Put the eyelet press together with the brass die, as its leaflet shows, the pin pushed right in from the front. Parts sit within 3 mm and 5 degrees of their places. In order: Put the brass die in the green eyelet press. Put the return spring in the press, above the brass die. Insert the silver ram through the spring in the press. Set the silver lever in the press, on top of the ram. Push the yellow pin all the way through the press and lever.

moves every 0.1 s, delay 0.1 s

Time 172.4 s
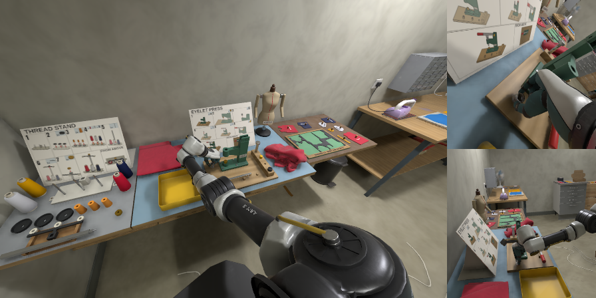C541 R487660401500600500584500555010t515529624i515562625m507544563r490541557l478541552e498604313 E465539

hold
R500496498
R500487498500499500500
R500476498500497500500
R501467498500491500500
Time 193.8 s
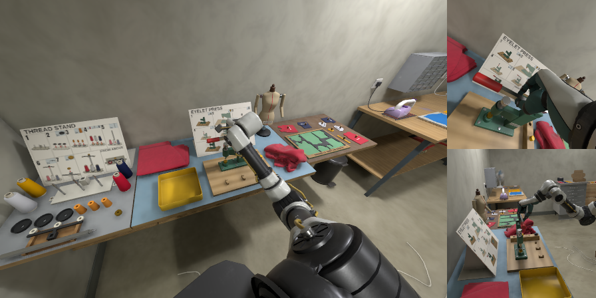C541 R510608399490595529477470593000t515537624i516557624m507545563r490543556l478541551e558616308 E465539

hold
R499499500
hold
hold
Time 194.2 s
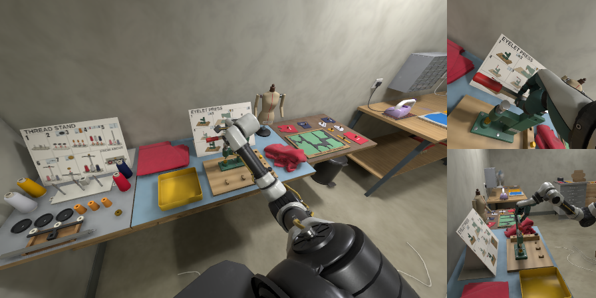C541 R509609402490595531478468592000t515537624i516557624m507545563r490543556l478541551e554617308 E465539

R501500496501498502500
R502503494501497503500
R502504494
R501503497
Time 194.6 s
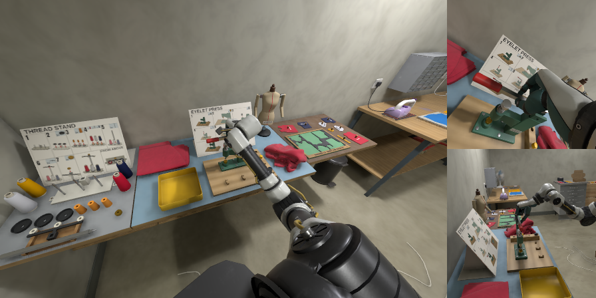C541 R509611401487594531476466591000t515537624i516557624m507545563r490543556l478541551e558617307 E465539

R499502498500502501500
R498501499500504500500
R498500499497505499500
R498499500493504497500
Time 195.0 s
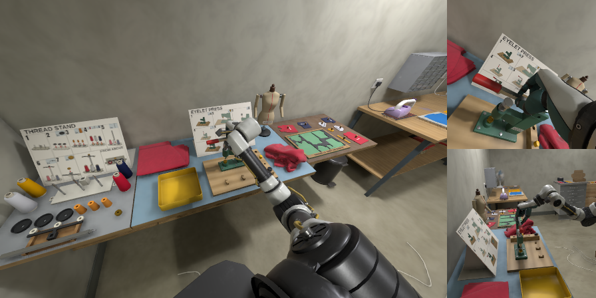C541 R509612400487594532479466592000t515537624i516557624m507545563r490543556l478541551e558618306 E465539

R499501502488502496500
R499502503486500496500t503512496
R499504503487499496500
R498505502489498496500
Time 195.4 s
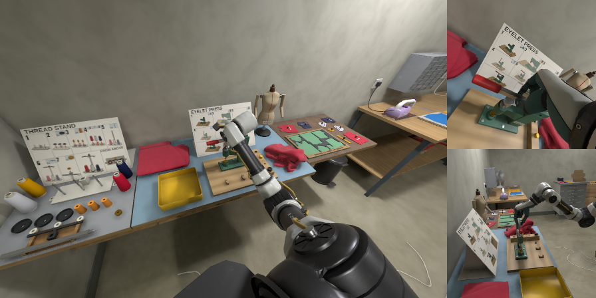C541 R509614401492598517480481596000t515537624i516557624m507545563r490543556l478541551e550617310 E465539

R499506501492498495500
R499506500495498495500
R501505500497499497500
R502503500
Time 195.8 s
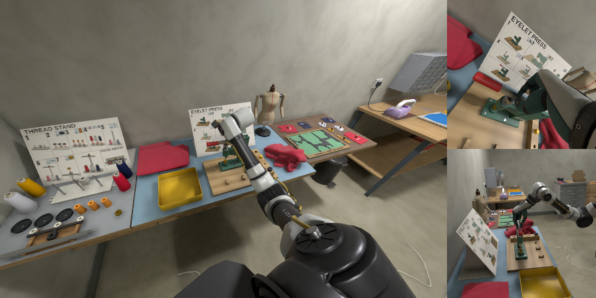C541 R509617402497600507477492597000t516537624i516557624m507545563r490543556l478541551e544614313 E465539

hold
hold
hold
R500499499
hold
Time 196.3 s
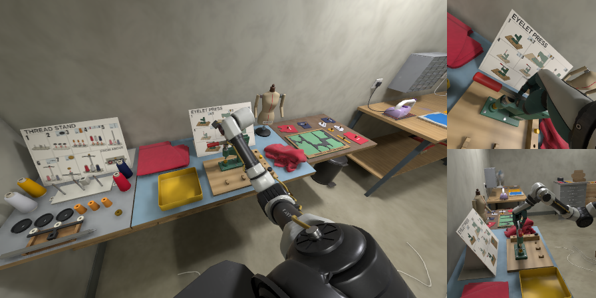C541 R510618402498600507477493597000t516537624i516557624m507545563r490543556l478541551e544614314 E465539

R500500499t501506498i501494498
Rt500501500i500500501
Rt500498500i500502500
Rt500498500i500502500
hold
Rt500499500
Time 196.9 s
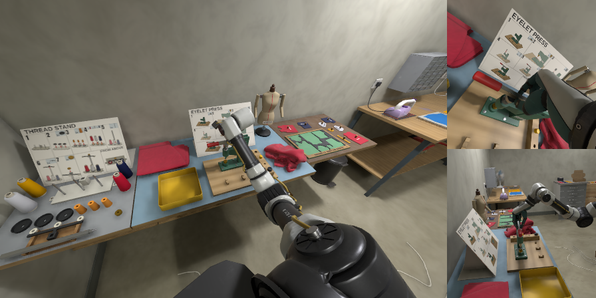C541 R510618402498600506477493597002t516535624i516559625m507545563r490543556l478541551e544614314 E465539

R500491498t500494500i499504500m500500502r500499502l500499502
R500480497i499505500m500499507r500498506l501498505
R506468498501500498500t499494500i499505500m500500506r500499504l500499504
R516460499501500495500i499503501m500500503r501497504
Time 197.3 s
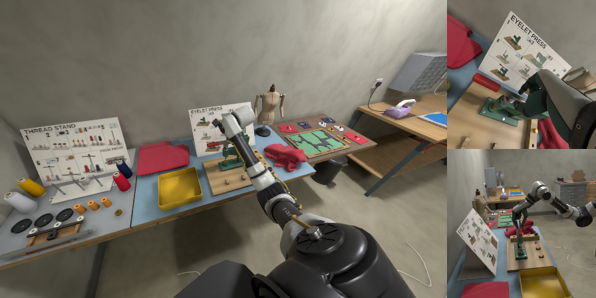C541 R510614402498600507477493597009t516530624i516564625m507544567r490541560l478540554e544614314 E465539

R531463502500500493500m500498504r500498504l500500502
R546474505500500492500i500501500m499498504
R555492508500501492500m499500505r500500502
R558507510501501492500m500501502r500500502l501500502
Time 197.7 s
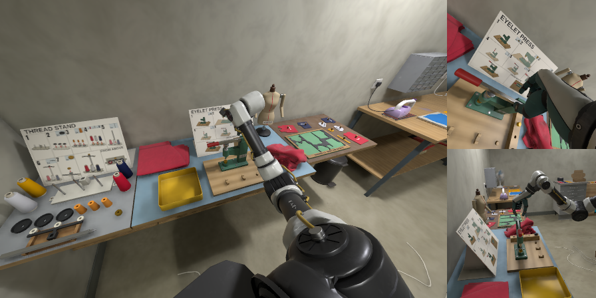C541 R523603403507600507476495597012t515527624i515566625m506542572r490539564l478540557e550607319 E465539

R554519510501501492500m500501501
R549527509500500492500m500501501r500501501
R544535508500500492500r500501501l500500501
R540541507501501492500
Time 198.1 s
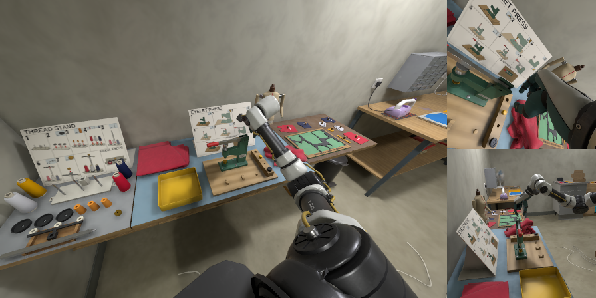C541 R543611407517598507476497597013t515527624i515567625m506543574r490540565l479540558e568601316 E465539

R534548506501501492500
R528552505501501492500
R519552504501500493500
R512549502501500493500
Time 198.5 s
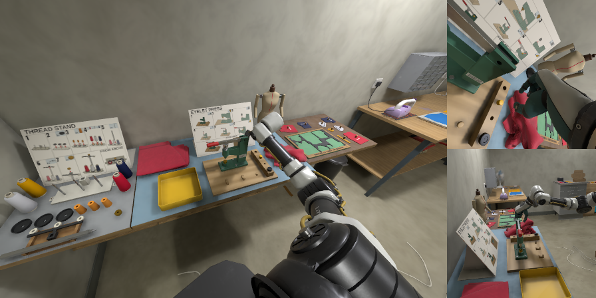C541 R556630410527596507477499597013t515527624i515567625m506544574r490540566l478540559e575603310 E465539

R506539501501500494500
R503526500
R501514499500500498500
hold
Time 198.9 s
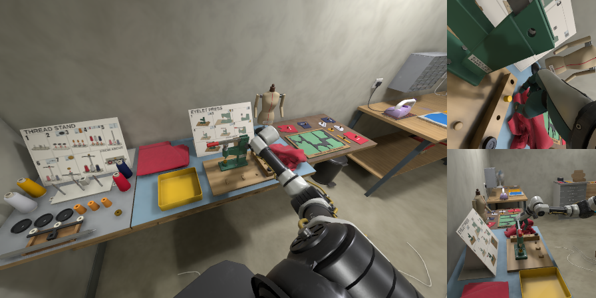C541 R559644411532594508477500597013t515527624i515567625m506544574r490540566l478540559e571610307 E465539

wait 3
R499498499
R499499499
R499506499
R500513499
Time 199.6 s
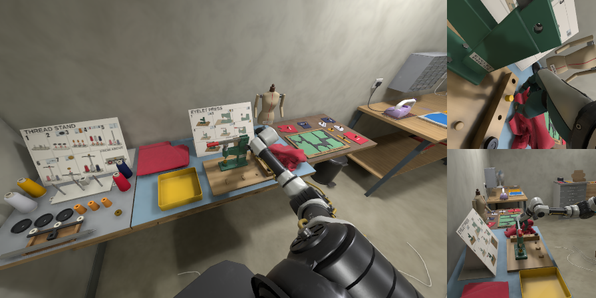C541 R559645411533594508477500597013t515527624i515567625m506544574r490540566l478540559e570610307 E465539

R500518499501501500500
R500518499
R499513499
R499507499
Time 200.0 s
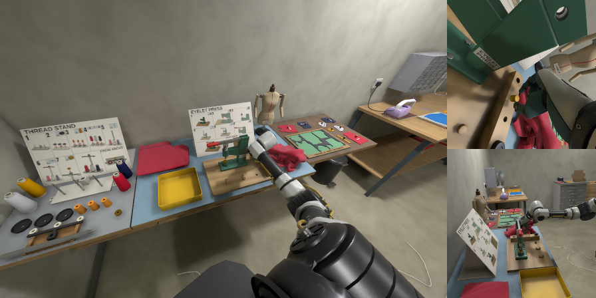C541 R559651411533594508478499598013t515527624i515567625m506544574r490540566l478540559e568613306 E465539

hold
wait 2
Rt500503500i500497500
hold
Rt500503500i500496500
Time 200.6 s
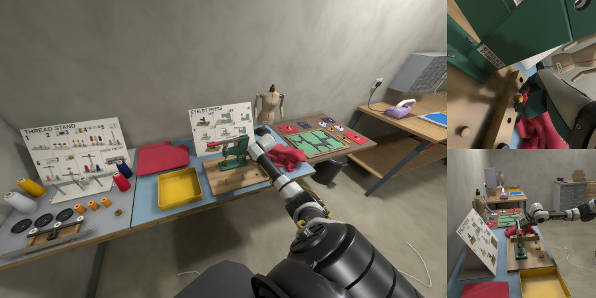C541 R559653411533594508478499598012t515528624i515566625m506544574r490540566l478540559e567614306 E465539

Rt500499500i500496500
Ri500496500
Ri500496500
Ri500496500
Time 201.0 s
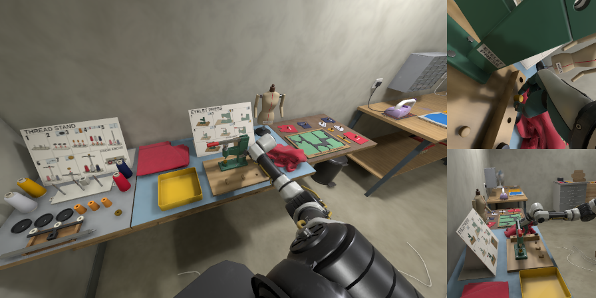C541 R559653411533594508478499598009t515528624i516561625m506544574r490540566l478540559e567614306 E465539

Ri500496500
Rt500503500i500497499
Rt502515496i503486494m500500498r500500498l501500499
R500498498t503527491i505475488m500500497r500500497l501500497
Rt503531487i506470484m500500497
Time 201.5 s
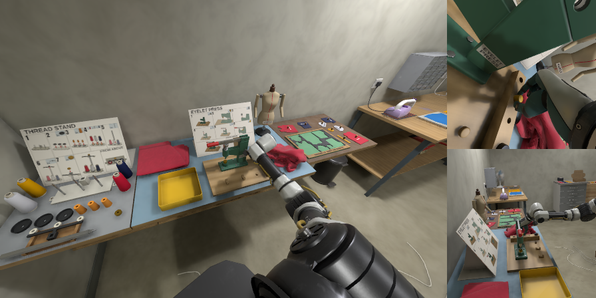C541 R559653411533594508478499598006t515530624i516558625m506544574r490540566l479540559e567614306 E465539

Rm500500497r500500497
Rt503531487i506470484m500500497r500500497l500500498
Rm500500497l500500498
Rt504530487m500500497r500500497l500501498
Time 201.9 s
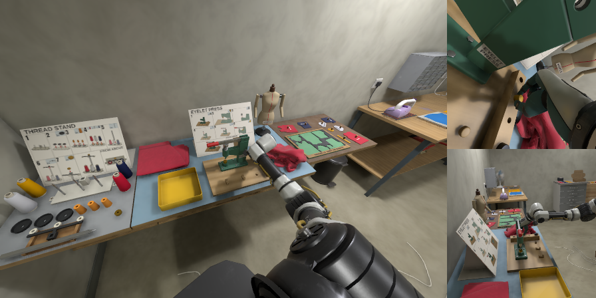C541 R559653411533594508478499598004t515532624i516557625m506544570r490540562l479540556e567614305 E465539

hold
Rt503523491i504476489m500500497r500501497l500501498
Rt502515495i503484494m500500497l500501498
Rt501513496i502486495m500500497r500501497l500501498
R500498498m500500497l500501498
